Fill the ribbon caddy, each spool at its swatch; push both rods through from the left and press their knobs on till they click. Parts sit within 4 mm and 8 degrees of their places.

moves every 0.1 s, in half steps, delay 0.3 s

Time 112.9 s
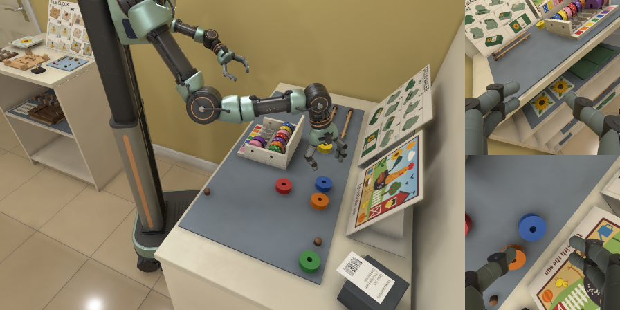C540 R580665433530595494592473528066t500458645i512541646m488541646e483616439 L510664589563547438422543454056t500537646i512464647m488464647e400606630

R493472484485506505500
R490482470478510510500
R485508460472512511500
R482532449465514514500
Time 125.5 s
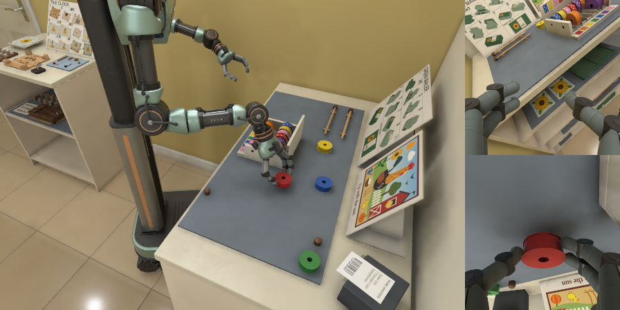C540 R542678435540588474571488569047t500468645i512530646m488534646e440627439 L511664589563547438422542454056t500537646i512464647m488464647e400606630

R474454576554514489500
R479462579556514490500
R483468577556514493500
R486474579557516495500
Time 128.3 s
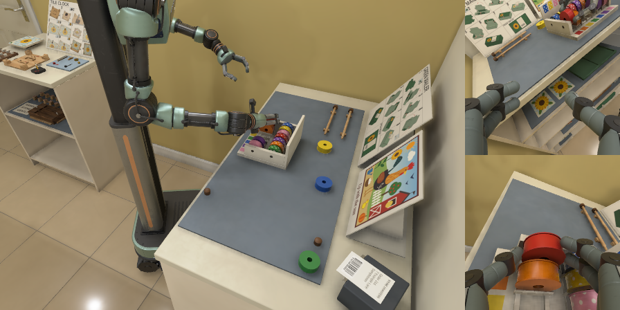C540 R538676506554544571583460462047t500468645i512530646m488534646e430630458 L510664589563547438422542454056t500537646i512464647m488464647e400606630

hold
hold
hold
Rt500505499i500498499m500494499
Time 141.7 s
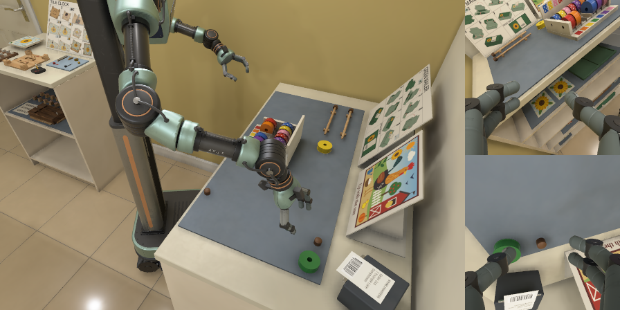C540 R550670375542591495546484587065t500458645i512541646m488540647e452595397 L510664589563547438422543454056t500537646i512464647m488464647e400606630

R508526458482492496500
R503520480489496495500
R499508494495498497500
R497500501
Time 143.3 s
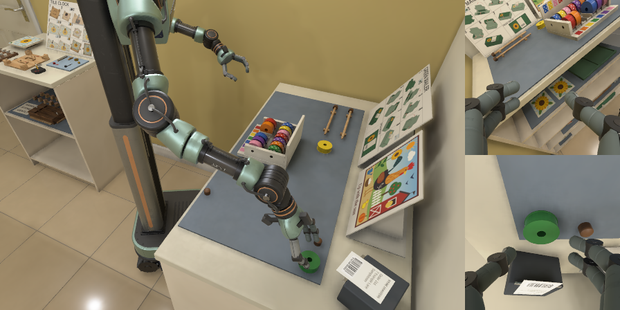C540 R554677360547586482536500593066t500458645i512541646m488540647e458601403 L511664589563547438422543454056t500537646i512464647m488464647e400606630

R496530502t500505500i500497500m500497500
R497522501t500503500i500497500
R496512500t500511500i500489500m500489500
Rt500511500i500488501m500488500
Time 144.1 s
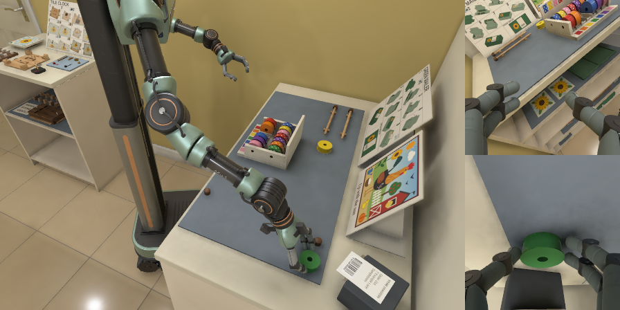C540 R554687361548586482536499593051t500466646i512535646m488534647e463605408 L510664589563547438422543454056t500537646i512464647m488464647e400606630

R496484500501502503500
R495464504503502502500t500510498i500493499m500488498
R493450526511506502500t500511498m500486498
R486452553517510503500
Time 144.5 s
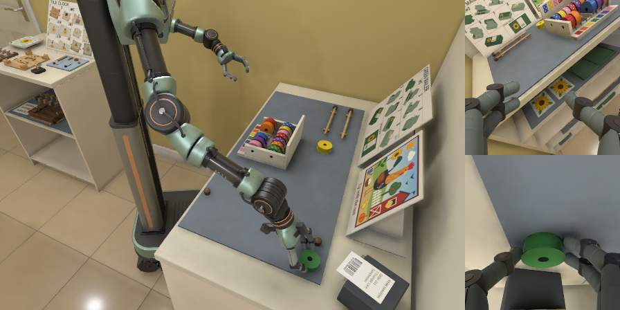C540 R553687361547586482536499593048t500468645i512532646m488535646e462604407 L510664589563547438422542454056t500537646i512464647m488464647e400606630

R482456578525514506500i500496500
R479462595532518506500
R479468602535520505500
R479472605538520507500
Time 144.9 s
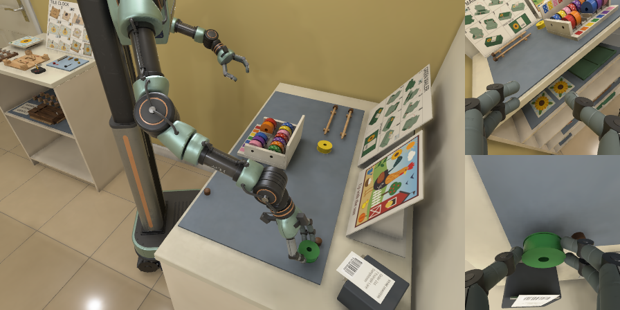C540 R552679367545589487542492591047t500468645i512530646m488534647e454600401 L510664588563547438422543454056t500537646i512464647m488464647e400606630

R478474607540522508500
R478476604541522506500
R477476606542524508500
R477478606544524509500
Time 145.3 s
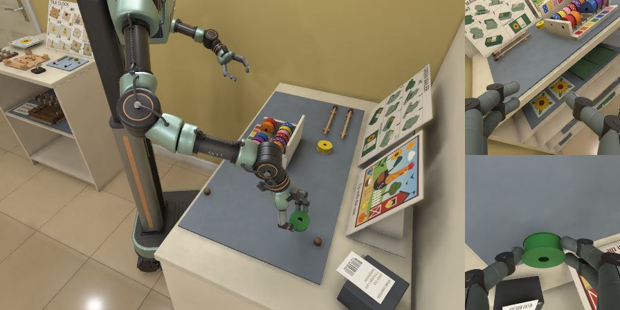C540 R548673389540592503555473579047t500468645i512530646m488534647e448596397 L510664589563547438422543454056t500537646i512464647m488464647e400606630

R478478604544524509500
R478480604545524507500
R476482603545524507500
R476484607547526508500
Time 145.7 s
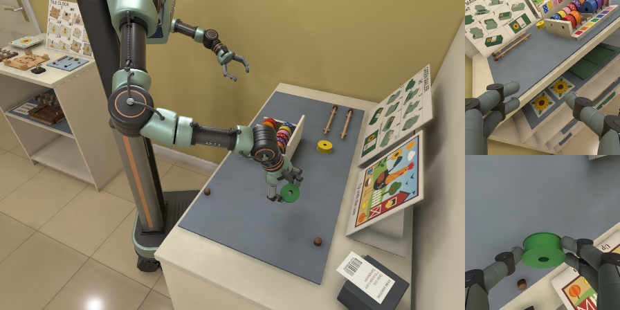C540 R543668411537590524569456558047t500468645i512530646m488534647e445594396 L510664589563547438422543454056t500537646i512464647m488464647e400606630

R477484606544524509500
R476484607544524509500
R477484606542524508500
R476486603541524506500
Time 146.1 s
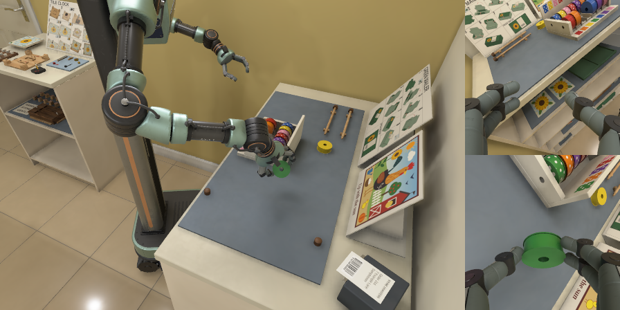C540 R540665430539582542578447533047t500468645i512530646m488534647e442594396 L511664589563547438422543454056t500537646i512464647m488464647e400606630

R477486606541522506500
R477488606538520507500
R476490607536520506500
R478494604532518506500
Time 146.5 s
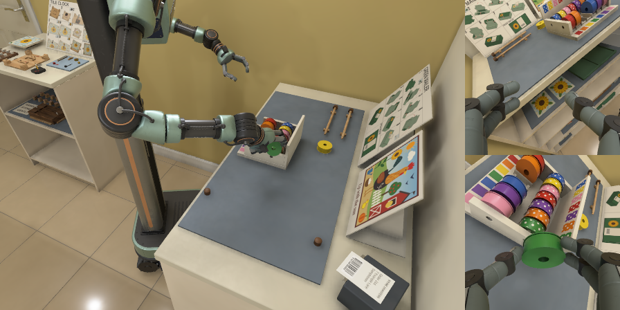C540 R535662456544567559584447498047t500468645i512530646m488534647e433604404 L510664589563547438422543454056t500537646i512464647m488464647e400606630

R480500593527516505500
R486504576523512505500
R492512551517508503500
R497518531513506501500
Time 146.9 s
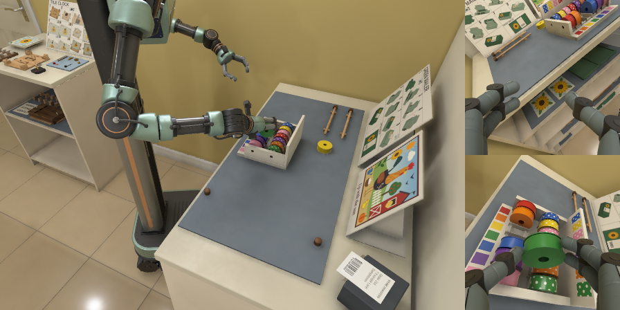C540 R531660478551553568585454473047t500468645i512530646m488534647e424617422 L510664589563547438422543454056t500537646i512464647m488464647e400606630

R500514512
R499506502
hold
hold
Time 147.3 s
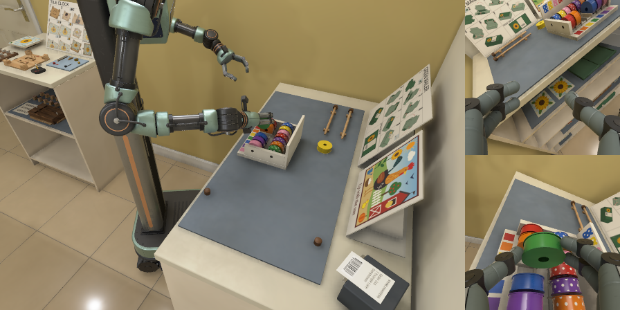C540 R530663488554546570583459463047t500468645i512530646m488534647e421622433 L510664589563547438422543454056t500537646i512464647m488464647e400606630

hold
hold
R498498496
hold
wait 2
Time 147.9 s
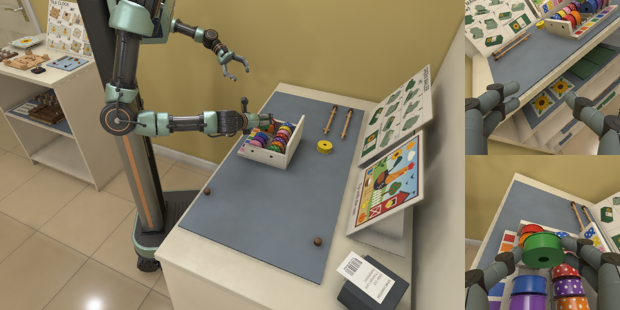C540 R530663488554546570583459463047t500468645i512530646m488534647e421622433 L510664589563547438422543454056t500537646i512464647m488464647e400606630

R500522500502500501500
R499542502504500500500
R497552501
R498546499
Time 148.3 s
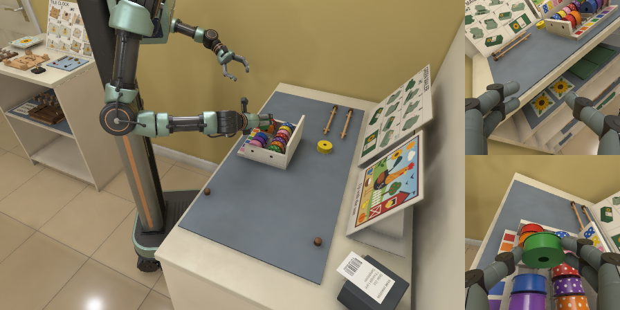C540 R530663488554546570583459463047t500468645i512530646m488534647e421622433 L510664589563547438422543454056t500537646i512464647m488464647e400606630

R498540499
R498532499
R498526499
R498522499
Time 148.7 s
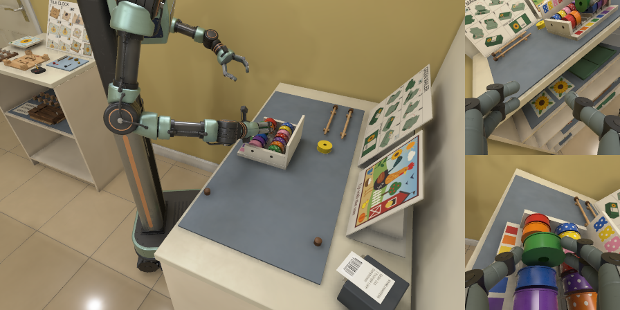C540 R530674488554545571583460462047t500468645i512530646m488534647e423624438 L510664589563547438422543454056t500537646i512464647m488464647e400606630

R498512499
hold
hold
Rt500508498i500497499m500490498
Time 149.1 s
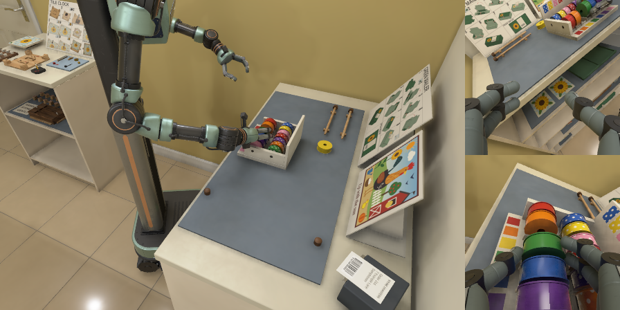C540 R529679488554545571583460462047t500468645i512530646m488534647e424625440 L510664589563547438422543454056t500537646i512464647m488464647e400606630

Rt500503500i500499500m500497500
Rt500499500i500501500m500501500
Rt500498500i500502500m500502500
Rt500497500i500504500m500503500
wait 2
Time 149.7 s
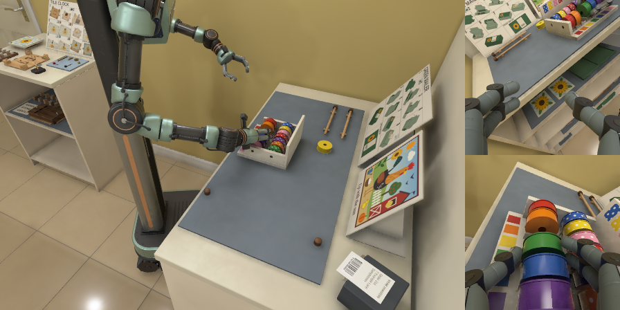C540 R530679488554545571583460462050t500466646i512531646m488535647e424625440 L510664589563547438422543454056t500537646i512464647m488464647e400606630

Rt500498500i500503500m500499500
R500496500
R500482500t500499500
R498462499
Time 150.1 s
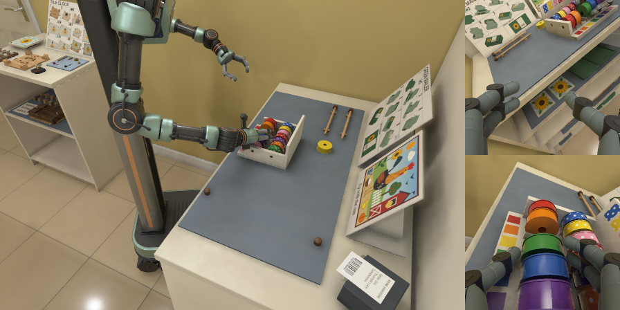C540 R530679488554545571583460462055t500464646i512534646m488538647e424625439 L510664589563547438422543454056t500537646i512464647m488464647e400606630

R497448498498500499500
R498442499495498497500
R504446500481494493500
R512452500465488488500
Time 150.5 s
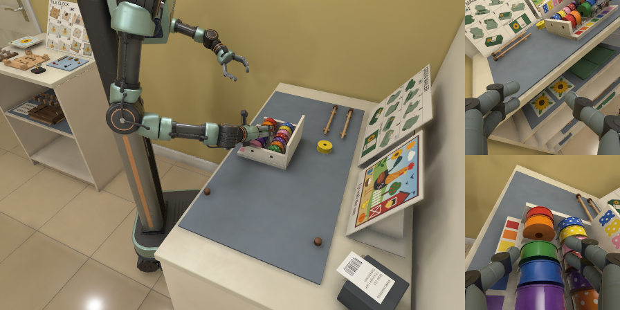C540 R530673488554545571583460462056t500463646i512536646m488537647e422624437 L510664589563547438422542454056t500537646i512464647m488464647e400606630

R522456499454484483500
R529458499450482483500
R535462496450478483500
R538466495447474483500t500499500i500501500
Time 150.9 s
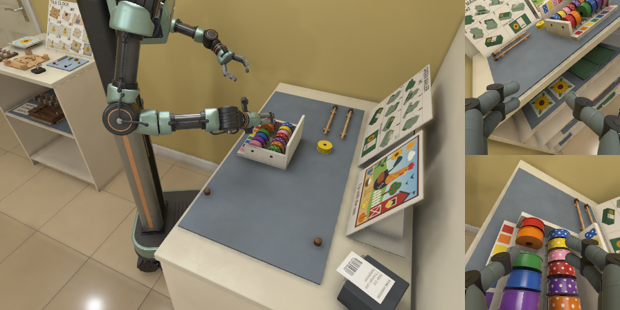C540 R531664488553554566583449475056t500463646i512536646m488537647e422623435 L510664589563547438422543454056t500537646i512464647m488464647e400606630

R540472497448472484500
R542474498450470485500t500498500i500502500m500501500
R544480497452468487500
R547482496451466488500t500498500i500503501m500503500
